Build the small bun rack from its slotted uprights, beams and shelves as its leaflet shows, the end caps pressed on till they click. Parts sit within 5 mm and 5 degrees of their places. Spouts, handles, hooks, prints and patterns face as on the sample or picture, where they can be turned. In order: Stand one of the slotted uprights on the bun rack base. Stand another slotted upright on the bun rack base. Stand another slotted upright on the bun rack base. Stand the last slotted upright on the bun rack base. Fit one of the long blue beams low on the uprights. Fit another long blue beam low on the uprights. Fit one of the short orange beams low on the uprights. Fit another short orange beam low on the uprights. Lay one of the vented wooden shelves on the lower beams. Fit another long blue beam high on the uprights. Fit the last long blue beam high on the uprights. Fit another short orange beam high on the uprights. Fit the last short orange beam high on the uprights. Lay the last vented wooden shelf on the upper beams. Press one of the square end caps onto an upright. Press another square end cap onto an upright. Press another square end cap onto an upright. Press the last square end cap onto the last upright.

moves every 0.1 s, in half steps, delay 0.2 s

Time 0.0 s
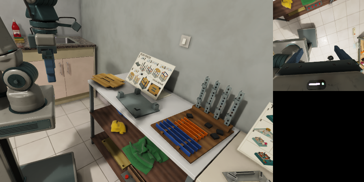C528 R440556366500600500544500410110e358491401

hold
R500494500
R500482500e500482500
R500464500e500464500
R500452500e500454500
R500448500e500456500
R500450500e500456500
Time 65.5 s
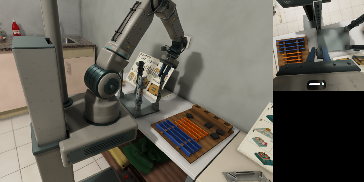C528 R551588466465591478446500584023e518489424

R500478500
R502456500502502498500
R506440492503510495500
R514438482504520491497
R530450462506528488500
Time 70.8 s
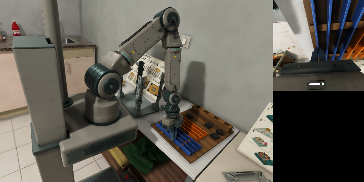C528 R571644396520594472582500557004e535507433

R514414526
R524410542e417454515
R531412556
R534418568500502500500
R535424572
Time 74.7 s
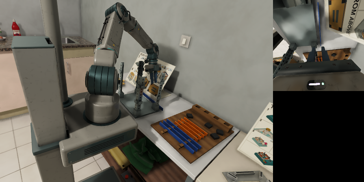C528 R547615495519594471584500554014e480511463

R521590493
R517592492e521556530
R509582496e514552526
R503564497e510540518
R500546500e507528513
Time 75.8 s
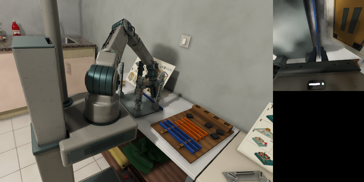C528 R552642493518594471584500554014e486528472

R502530498
R502538498
R500534500502500500500
R500526500
R500518500
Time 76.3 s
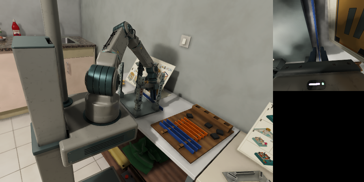C528 R552648493519594471584500554014e488532473

R500510500
hold
hold
R500500500500500500486
hold
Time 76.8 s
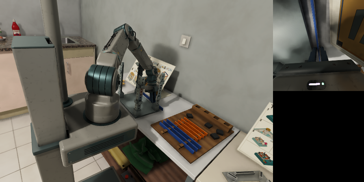C528 R552651493519594472584500554014e489534474

hold
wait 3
R500482498
R500464498
R500446500e487466489
R500436500e484462485
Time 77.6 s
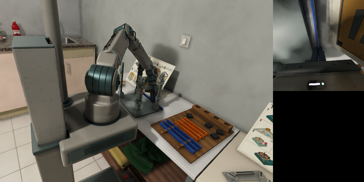C528 R552649493519594472584500554004e488531473

R502422502e487454480
R509412502e492450475
R512404509e494452475
R508404517e493456477
R489420515e483462479
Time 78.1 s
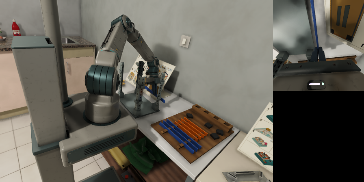C528 R553627494519594472584499554004e485519467

R469444509
R459476499
R460498495
R470514493
R480516494
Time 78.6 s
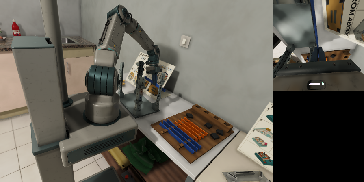C528 R547615496519594472584499554004e479512463

R491512496
hold
hold
hold
hold
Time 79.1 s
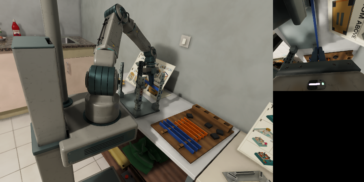C528 R544618495519594472584500554004e478512463

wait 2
R495502497
R492506494
R492510494
R495512495
R498516498
R498516500
R500518500
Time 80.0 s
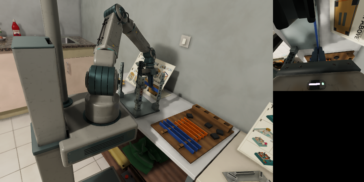C528 R542621494519594472584500554004e477512464

R500516500
R500514498
R500510500
hold
hold
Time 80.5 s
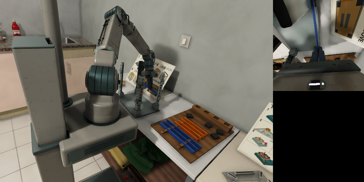C528 R542624494519594472584499554004e478514465

R500506498498500500516
hold
hold
hold
hold
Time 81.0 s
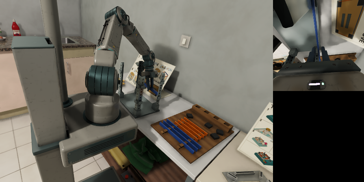C528 R542625494518594471584500554020e478515465

hold
R500480500
R504458501e491480488
R523440501e501478485
R541436499
R561432488
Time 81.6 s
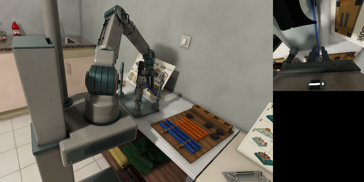C528 R543619494519594471584500554020e477512463

R570428474
R574432454500498500500
R572442438
R565456424e527466467
R556468413e522468468
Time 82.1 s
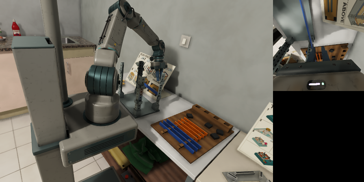C528 R561600486519594472584500555020e487503456

R548482405500498500500e521468466
R540494397e523468464
R531506394e521472465
R525516394e521478466
R519526395e522482472
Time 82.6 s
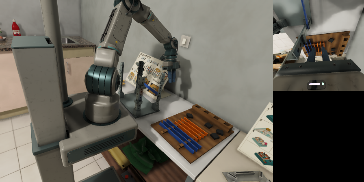C528 R573596463519594472583500555020e493495447

R513532396500498500500e525486474
R509540397
R506546400
R502552403
R499556406500498500500
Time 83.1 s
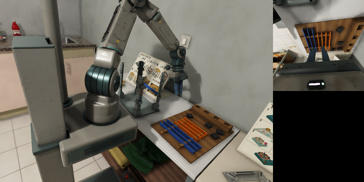C528 R577604436519594472583500556020e500492440

R498562410
R497566415
R496572419
R495576425500498500500
R496576439
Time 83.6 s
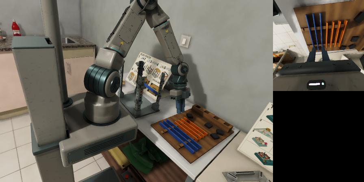C528 R578622410520594472582500557020e515495436

R498570455
R497556476
R498540490
R500520498
hold
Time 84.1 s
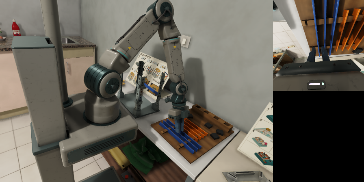C528 R577638400519594472582500557020e531503434

hold
hold
hold
R500516502
R498530502
R500538502
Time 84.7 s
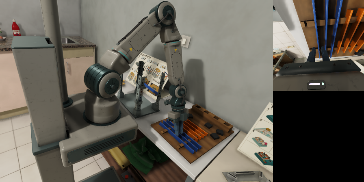C528 R577640400520594472582500557020e532505434

R500534500
R500526498
R500518500
R500510502
hold
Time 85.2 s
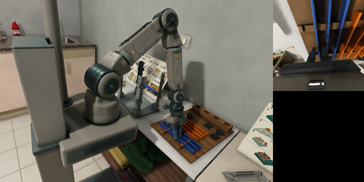C528 R577648400520594472582500557020e537511435

R500500500
R500500498500500500480
hold
R500500500
hold
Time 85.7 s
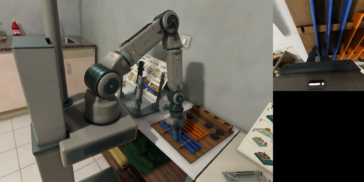C528 R577649400520594472582500557004e537512435

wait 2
R500482500
R500462500
R497440503
R494428510
R486416528e420442508
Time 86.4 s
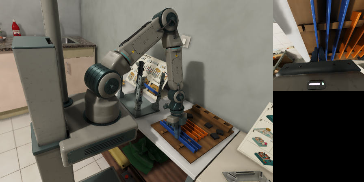C528 R577642400520594472582500557004e533506434

R478410546e400444521
R467416563500502500500
R461426572
R458434577
R455438580
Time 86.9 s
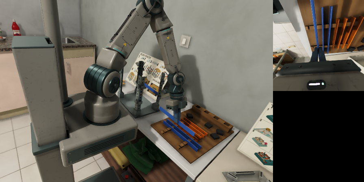C528 R571622411520594473582499557004e508492437

R451442581
R449444583500502500500e412484502
R447446582e418488498
R445448582
R442448579498500500500
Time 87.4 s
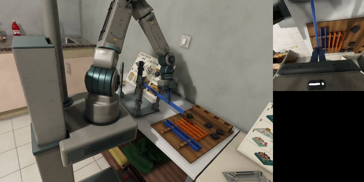C528 R558606433520594473583499556004e484487438

R442448577
R439448575
R435446574500502502500e450492479
R432446569
R427448566500502500500
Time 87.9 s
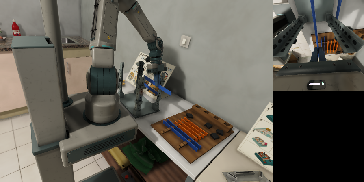C528 R541591455519594472583499556004e469483432

R424448561
R418450554e463492474
R409454543e465492471
R403462532e468492466
R401480516
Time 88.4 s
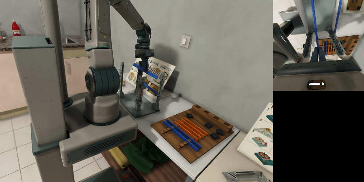C528 R519577470519594472584499555004e459481425

R407502499498502500500
R420532481
R438560471
R460584470e473514514
R482600473e468526540
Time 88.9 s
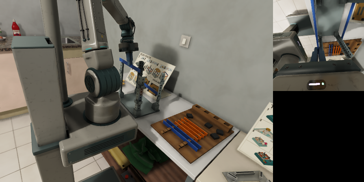C528 R497581469519594471584500554004e453480418

R501606485e473538563
R517606494e484546575
R526596504e495550579
R529582510e504546573
R525560513e509538559
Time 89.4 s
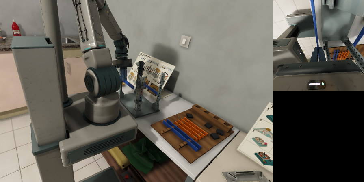C528 R497606465519594470584500554004e447490434

R521544512e509528541
R510522508e507516521
Re501504506
R500498500
hold
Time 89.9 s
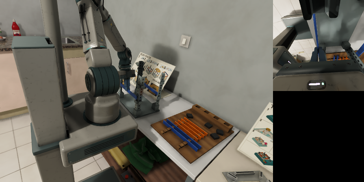C528 R502618468519594471584500554004e449497444

hold
hold
hold
R504502501
R509504502
R511508502500502500500
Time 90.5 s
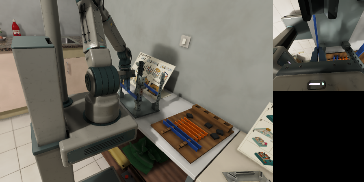C528 R502618468519594471584500554004e449497444

R507512503
R504516501
R502518502
R500518500
R498516500
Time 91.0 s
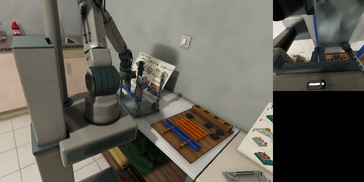C528 R504621468519594470584500554004e450499447

R500514500
R502510498500500500500
R500508500
hold
hold
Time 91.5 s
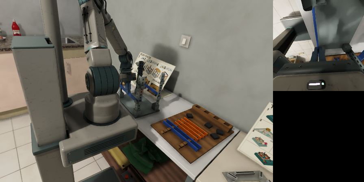C528 R503624468518594472585500553004e451500448

R502510500498500500516
hold
hold
hold
hold
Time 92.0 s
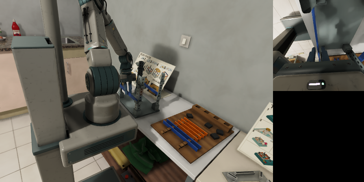C528 R504625468518594471585501553020e451501449

R500498500
hold
hold
hold
R500480498
R500460498e489476472
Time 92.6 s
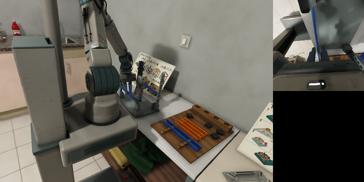C528 R504625468518594471585501553020e451501449

R499448494
R505446493
R531438493
R561430490
R583434485e540470479
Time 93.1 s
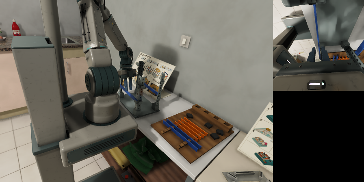C528 R504614467518594471584500554020e451493441

R594444481500500500500e544478486
R599458473505500503500e555480488
R601468467509498504500
R601480458510498506500
R598488453510498506500
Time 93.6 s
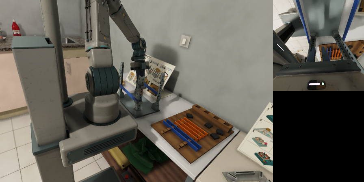C528 R530598462516595474584500554020e465486436

R597498449512498506500
R594506444512498506500e574494491
R589514439510498506500e575502497
R586522437510498506500e579506496
R581532432512498506500e587510493
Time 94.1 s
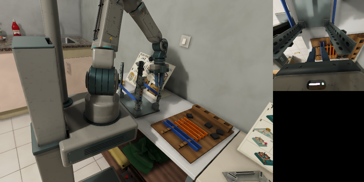C528 R555598448511598483583500555020e485484433

R579538431512500506500
R573546432510500506500
R570554437510498506500
R566562438510498506500
R564568440512498506500e602542481
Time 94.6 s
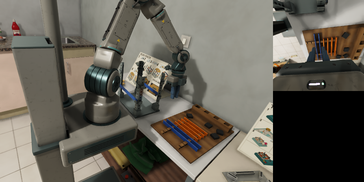C528 R573608432505599491583500556020e509488431

R560576447510498506500
R553584455507498505500
R544584467505500503500
R536578477
R520562489
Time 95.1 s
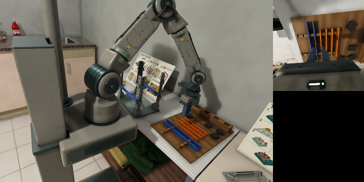C528 R590630418500600500582501557020e535502426

R509544496
R502522502
hold
R500500500
hold
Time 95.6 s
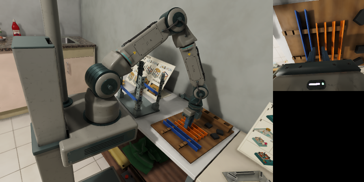C528 R593640417500600500582500557020e542509425

hold
hold
R498514500
R498526502502500500500e513516501
R500532502e516520500
R500530500e516518498
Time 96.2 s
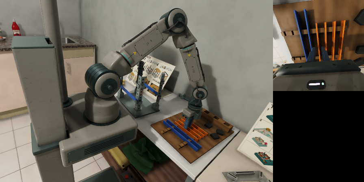C528 R593643417500600500582500557020e544510425

R498524498e512514499
R500516500
R500508502
hold
R500500500
